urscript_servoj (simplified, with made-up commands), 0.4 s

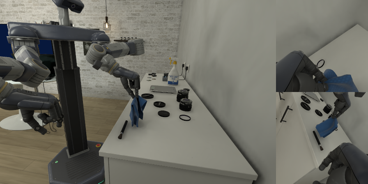R joints -1 78 47 31 1 -115 -101, 619 -166 119, -1 18 -98, -7 98 18, 13, tips 15 27 124, 15 67 126, 7 44 74, -10 40 66, -22 39 60. L joints 16 96 -97 82 49 -107 112, 586 153 147, 17 22 -96, -59 -76 -28, 0, tips 12 -41 125, 16 -54 126, 6 -45 63, -10 -43 56, -22 -42 51. Torso joints 547. Camera 1041 -164 346, -77 56 -31, 58 81 3
right: servoj([-0.0119, 1.3638, 0.8169, 0.5363, 0.0112, -2.0007, -1.7604])
right: rq_move(220)
right: set_thumb([0.015, 0.027, 0.124])
right: set_index([0.015, 0.067, 0.126])
right: set_middle([0.007, 0.044, 0.074])
right: set_ring([-0.010, 0.040, 0.066])
right: set_little([-0.022, 0.039, 0.060])
left: servoj([0.2757, 1.6757, -1.6954, 1.4291, 0.8496, -1.8747, 1.9578])
left: rq_move(255)
left: set_thumb([0.012, -0.041, 0.125])
left: set_index([0.016, -0.054, 0.126])
left: set_middle([0.006, -0.045, 0.063])
left: set_ring([-0.010, -0.043, 0.056])
left: set_little([-0.022, -0.042, 0.051])
set_torso([0.547])

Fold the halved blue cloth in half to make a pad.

right: rq_move(221)
right: set_index([0.015, 0.066, 0.126])
right: set_little([-0.021, 0.040, 0.059])
left: rq_move(254)
left: set_thumb([0.018, -0.066, 0.115])
left: set_index([0.021, -0.029, 0.115])
left: set_ring([-0.011, -0.044, 0.056])
